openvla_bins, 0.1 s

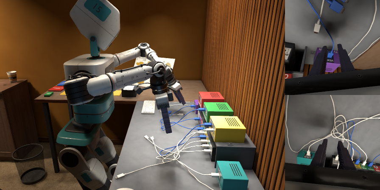R 108 139 942, 22 92 32, 2 -33 94, 30. L 271 46 1521, 48 74 47, -39 -30 87, 30. Base. Camera 634, -2 -94 -33

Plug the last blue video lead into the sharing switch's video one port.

128 128 128 128 128 128 59 119 130 125 128 106 120 59 128 128 128
